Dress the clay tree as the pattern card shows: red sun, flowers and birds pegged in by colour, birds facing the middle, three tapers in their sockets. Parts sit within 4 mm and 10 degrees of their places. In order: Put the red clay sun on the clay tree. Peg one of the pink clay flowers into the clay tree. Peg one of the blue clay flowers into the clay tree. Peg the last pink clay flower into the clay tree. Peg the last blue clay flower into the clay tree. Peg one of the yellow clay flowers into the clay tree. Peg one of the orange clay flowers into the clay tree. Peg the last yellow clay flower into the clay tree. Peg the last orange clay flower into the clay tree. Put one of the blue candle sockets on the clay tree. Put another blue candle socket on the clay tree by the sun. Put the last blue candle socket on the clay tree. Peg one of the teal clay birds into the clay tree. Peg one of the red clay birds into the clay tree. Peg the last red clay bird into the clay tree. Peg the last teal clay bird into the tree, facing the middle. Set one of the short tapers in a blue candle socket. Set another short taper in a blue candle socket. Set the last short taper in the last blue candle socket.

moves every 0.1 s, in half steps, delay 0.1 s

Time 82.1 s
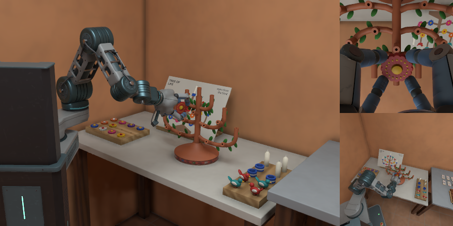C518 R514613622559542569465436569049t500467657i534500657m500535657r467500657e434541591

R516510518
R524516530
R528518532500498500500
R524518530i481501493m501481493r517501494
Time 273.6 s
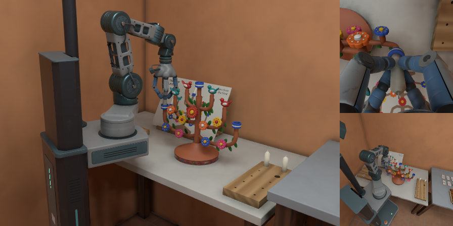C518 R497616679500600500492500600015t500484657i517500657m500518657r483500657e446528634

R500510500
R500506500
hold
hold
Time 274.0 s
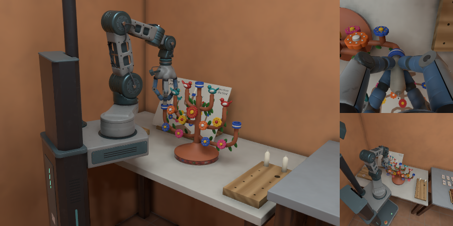C518 R497618679500600500492500600015t500484657i517500657m500518657r483500657e446528634

Rt500506498i491500496m500490496r509500496
Rt500500501i500500501m500501500r501500500
Rt500498500i502500500m500502500r498500500
Rt500496500i504500500m500504500r496500500
Rt500496499r496500499
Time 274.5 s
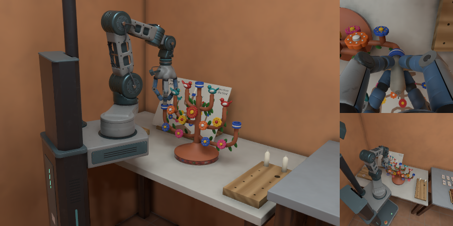C518 R497618679500600500492500600020t500482658i520500658m500521658r481500657e446528634

hold
Rt500498500r499500500
Rr499500501
R500488500t500496500i503500500m500502500r497500501
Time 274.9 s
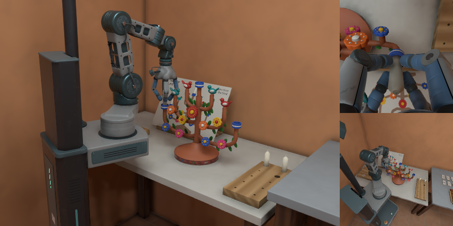C518 R497618679500600500492500600025t500479657i522500658m500523658r478500657e446528634

R500468500
R500448500t500496500i504500500m500503500r496500500e483502494
R500432500
R505422497m500502500
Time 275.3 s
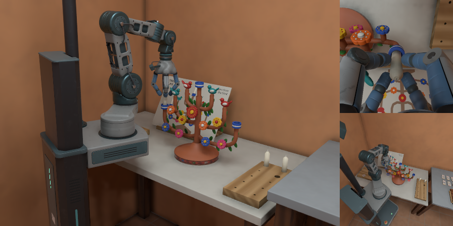C518 R497610679500600500492500600031t500475657i525500658m500525658r475500658e444528633

R516416490
R531414480
R547416470
R562422460
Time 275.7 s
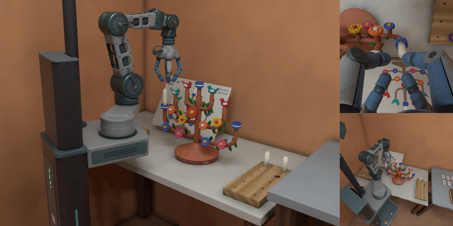C518 R503589675500600500492500600033t500474657i526500658m500526658r474500657e445529632

R573432454
R580442451
R584452447
R589464444
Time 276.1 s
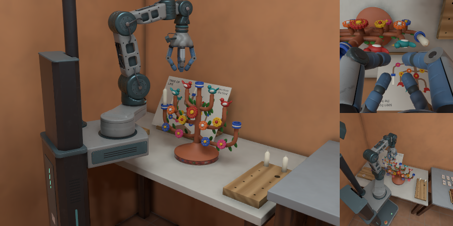C518 R519576665500600500491500600033t500474657i526500658m500526658r474500657e456528634

R593476440
R593488440
R593500440
R593510440
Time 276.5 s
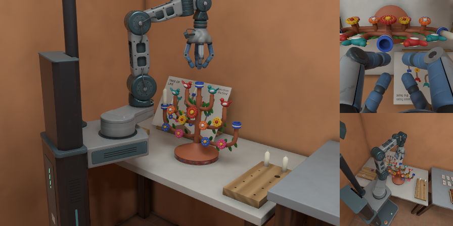C518 R536573654499600500491500600033t500474657i526500658m500526658r474500657e468527634

R591520440
R589528442
R587538443
R584546447
